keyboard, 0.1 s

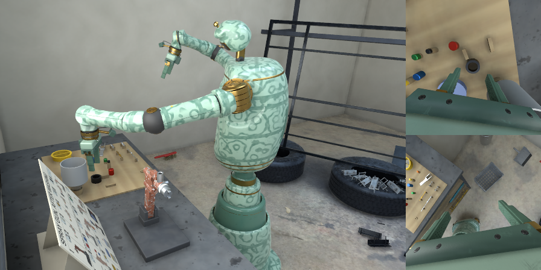R -187 353 1750, -35 94 5, 15 0 99, 110. L -419 618 1163, 3 100 2, -1 2 -100, 58. Base. Camera 708, 2 37 93, 100 -4 0

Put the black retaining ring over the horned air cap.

L> a1 f1 e10
